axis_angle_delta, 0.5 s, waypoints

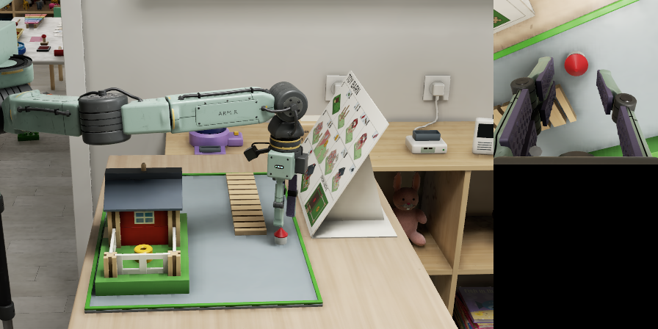R 859 -93 76, -1 0 -100, -16 -99 0, 44. Base. Camera 971 -1671 815, -11 92 -37, 99 13 2

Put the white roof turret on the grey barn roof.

position: -0.1 0.0 -4.3; rotation: -0.19 -0.98 0.05 0.4
base: 0.0 0.0 0.0
